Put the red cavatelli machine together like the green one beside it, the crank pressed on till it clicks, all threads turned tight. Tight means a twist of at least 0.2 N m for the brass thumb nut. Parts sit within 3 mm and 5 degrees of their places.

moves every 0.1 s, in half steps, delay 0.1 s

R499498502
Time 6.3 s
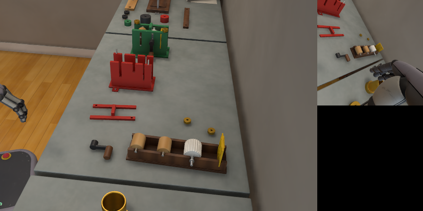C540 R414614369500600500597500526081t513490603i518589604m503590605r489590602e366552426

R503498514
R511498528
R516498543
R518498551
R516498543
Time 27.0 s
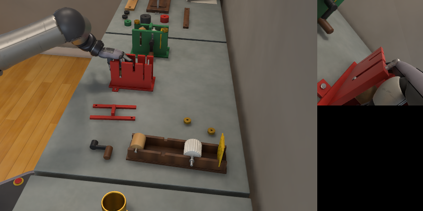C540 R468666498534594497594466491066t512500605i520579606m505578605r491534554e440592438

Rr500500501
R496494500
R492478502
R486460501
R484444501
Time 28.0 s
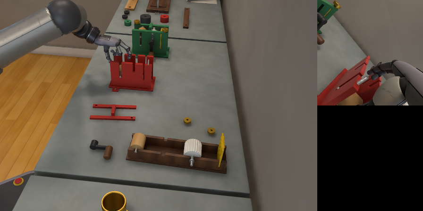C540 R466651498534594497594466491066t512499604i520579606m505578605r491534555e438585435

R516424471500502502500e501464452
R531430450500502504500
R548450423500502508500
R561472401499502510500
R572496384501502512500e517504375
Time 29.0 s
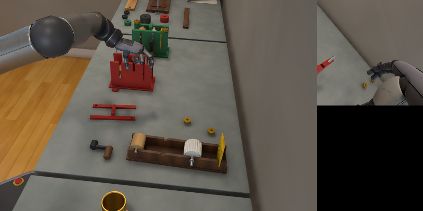C540 R488641463522598497597478489066t512499604i520579606m505578605r491534555e441580398

R583528364501502512500e482544397
R584528362501502512500e479546409
R582528362501502512500e476544419
R582528362501502512500e478542433
R584526362501502512500e481538447
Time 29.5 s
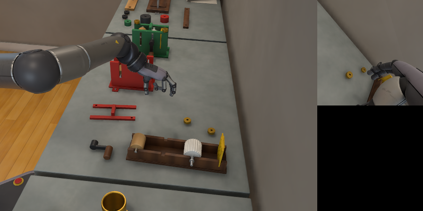C540 R505647435512599498598487487066t512499604i520579606m505578605r491534555e438589377

R584526362501502514500e488536463
R581526366501502514500
R577524372501502512500
R564518391500502508500
R551512415500502506500
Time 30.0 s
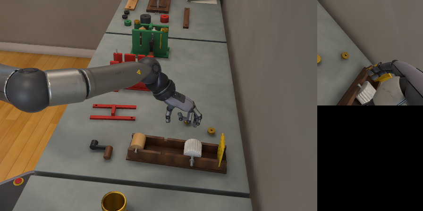C540 R522653408502600500599498486066t512499604i520579606m505578605r491534555e435596370

R531506448
hold
hold
hold
R498498500
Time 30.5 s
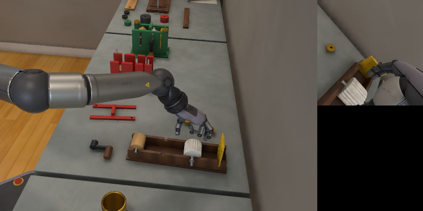C540 R527654399500600500599500485066t512499604i520579606m505578605r491534555e436597371

hold
hold
hold
R506518502
R512540501502500500500
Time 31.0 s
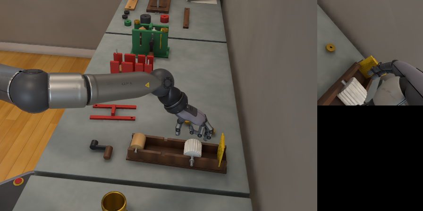C540 R527654399500600499599500485066t512499604i520579606m505578605r491534555e436597371

R514556501
R510558501
R504552500
R500544500
R498528500
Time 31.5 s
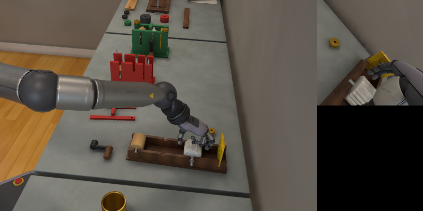C540 R530665399500600500599500485066t512499604i520579606m505578605r491534555e439599374

R498514502
R498504502
hold
hold
hold
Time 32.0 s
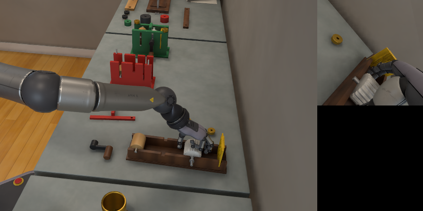C540 R530668399500600500599500485066t512499604i520579606m505578605r491534555e440600375

hold
hold
R498496502
hold
hold
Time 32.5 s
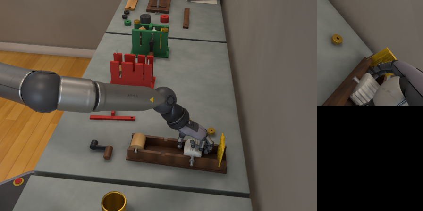C540 R530668399500600500599500485066t512499604i520579606m505578605r491534555e440600375

R498498502t500505500i500496500m500495500
hold
Rt500505500i500496500m500495500
R498498502t500505500i500496500m500495500
Rt500505500i500496500m500495500
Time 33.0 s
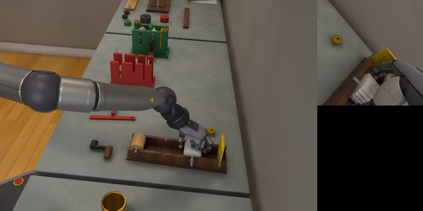C540 R530668399500600500599500485057t513504604i520575605m505574605r491534555e440600375

Rt500505500i500496500m500495500
Rt500504500i500496500m500495500
Rt499500500i500496500m500499500
Rt500499500i500495500
Ri500499500
